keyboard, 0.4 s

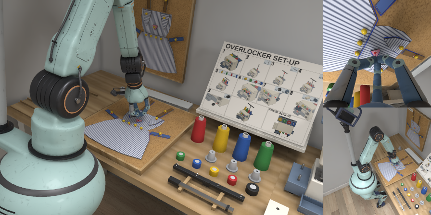R -37 630 1047, 15 97 18, 51 -23 83, 0, tips 0 -6 144, 6 3 145, -5 4 145. Base. Camera 668, 5 49 87, 100 -9 0

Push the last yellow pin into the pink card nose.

> thumb 0 -9 6 index 9 6 9 middle -9 5 10
